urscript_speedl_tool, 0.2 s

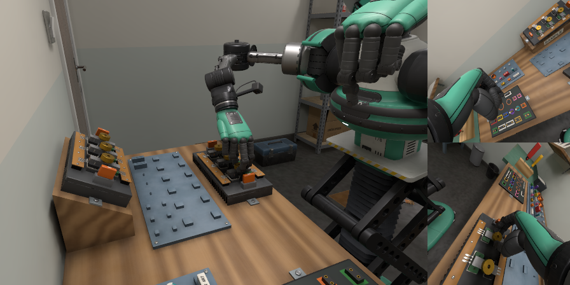R 65 318 639, 0 100 3, 34 3 -94, 16, tips 10 33 123, 25 62 125, 6 65 125, -10 40 59, -21 40 53. L 182 82 355, 0 100 0, 93 0 38, 0, tips 21 -44 81, 17 -48 125, 6 -43 74, -10 -40 66, -22 -38 60. Base. Camera 387, 0 38 93, 100 0 0

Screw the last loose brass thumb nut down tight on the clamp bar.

speedl(in_tool([0.004, -0.003, 0.000, -0.02, 0.01, 1.44]), a=5) # right
rq_move(254) # right
set_thumb([0.000, 0.000, 0.000]) # right
set_index([0.000, 0.000, 0.000]) # right
set_middle([0.000, 0.000, 0.000]) # right
set_ring([0.000, 0.000, 0.000]) # right
set_little([-0.005, 0.001, -0.006]) # right
speedl(in_tool([0.000, 0.000, 0.000, 0.00, 0.00, 0.00]), a=5) # left
rq_move(255) # left
set_thumb([0.000, 0.000, 0.000]) # left
set_index([0.000, 0.000, 0.000]) # left
set_middle([0.000, 0.000, 0.000]) # left
set_ring([0.000, 0.000, 0.000]) # left
set_little([0.000, 0.000, 0.000]) # left
set_base([0.000, 0.000, 0.00])
